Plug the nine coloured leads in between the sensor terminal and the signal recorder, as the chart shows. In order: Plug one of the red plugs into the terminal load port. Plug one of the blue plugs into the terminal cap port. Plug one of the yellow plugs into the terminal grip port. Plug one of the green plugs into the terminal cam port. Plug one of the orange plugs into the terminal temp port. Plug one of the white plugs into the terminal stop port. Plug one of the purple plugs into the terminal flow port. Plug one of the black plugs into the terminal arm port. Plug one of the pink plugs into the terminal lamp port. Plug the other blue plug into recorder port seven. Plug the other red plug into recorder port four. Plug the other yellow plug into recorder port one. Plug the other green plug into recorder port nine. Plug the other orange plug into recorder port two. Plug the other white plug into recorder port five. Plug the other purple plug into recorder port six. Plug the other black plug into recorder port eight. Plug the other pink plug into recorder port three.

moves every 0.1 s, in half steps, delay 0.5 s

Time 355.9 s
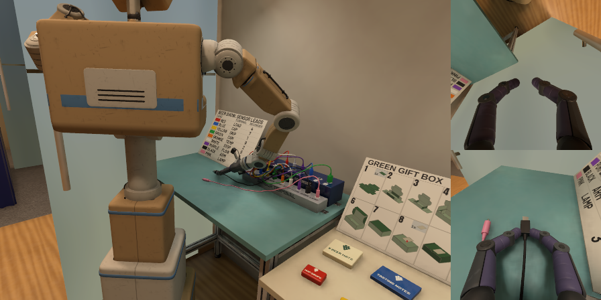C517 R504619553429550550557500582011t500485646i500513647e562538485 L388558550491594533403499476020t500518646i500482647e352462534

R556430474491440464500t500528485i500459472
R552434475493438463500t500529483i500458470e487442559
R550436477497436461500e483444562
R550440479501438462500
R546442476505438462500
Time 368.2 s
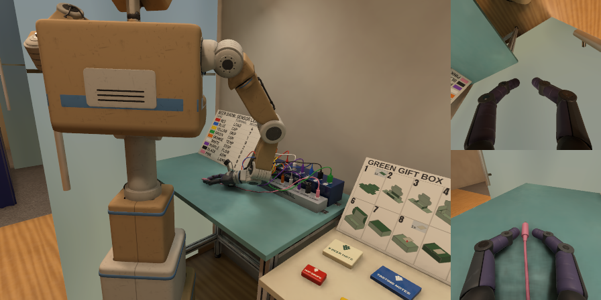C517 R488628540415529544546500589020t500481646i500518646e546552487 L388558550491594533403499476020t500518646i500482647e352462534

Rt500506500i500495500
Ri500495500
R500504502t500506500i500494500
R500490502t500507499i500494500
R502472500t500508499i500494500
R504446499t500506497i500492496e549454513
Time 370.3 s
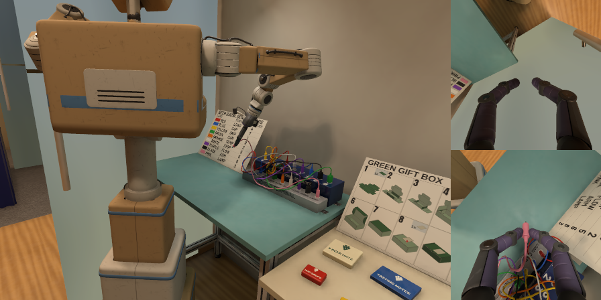C517 R525580543470595507519499598006t500488646i500511646e573494495 L388558550491594533403499476020t500518646i500482647e352462534

R606532509499492467500
R588558507498498486500
R558570502
R530566500
R510552499502500498500e497536510
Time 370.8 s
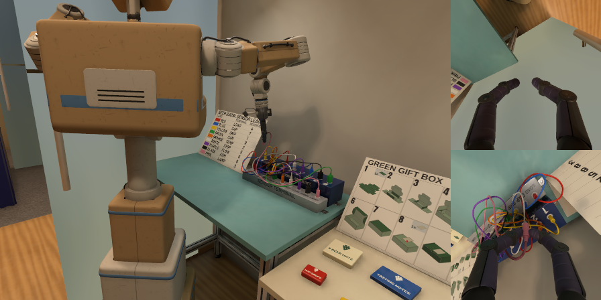C517 R557578546523597500502500600006t500488646i500511646e566486507 L388558550491594533403499476020t500518646i500482647e352462534

R500532498
R497514495
hold
R498498498
hold
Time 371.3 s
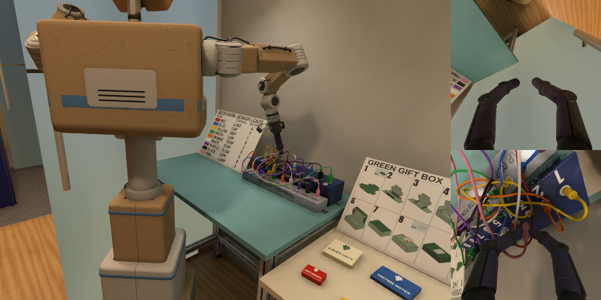C517 R572595548529596499501501600006t500488646i500511646e565495508 L388558550491594533403499476020t500518646i500482647e352462534

R498498500t500523488i500468481
R496500501502500498500t500530482i500460472
R493502503503500496500t500531481i500458470
R493504505503500494500
R495506505501500494500
R497506504501500496500e490516511
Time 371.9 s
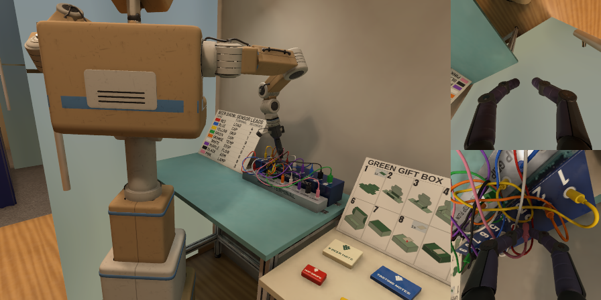C517 R572597548529596500501500600006t500488646i500511646e565497509 L388558550491594533403499476020t500518646i500482647e352462533

R498506500e498516502
R499506496e500514498
hold
R496500497
R496502497
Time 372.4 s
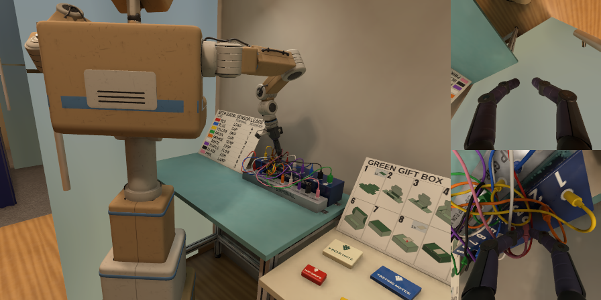C517 R571599550533594501501499600005t500489646i500511646e563499511 L388558550491594533403499476020t500518646i500482647e352462534

R498504500
R498504498
hold
R498502498
hold
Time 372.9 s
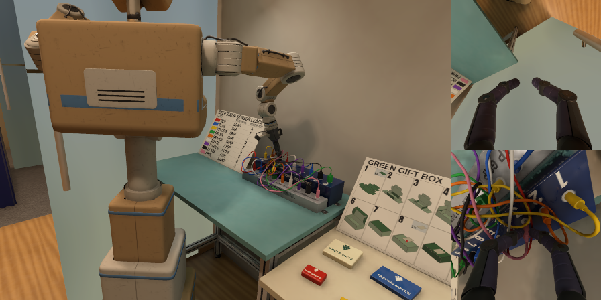C517 R571601549533594501501499600005t500489645i500511646e564500510 L388558550491594533403499476020t500518646i500482647e352462534

hold
hold
R496504497
R497508495
R497508495
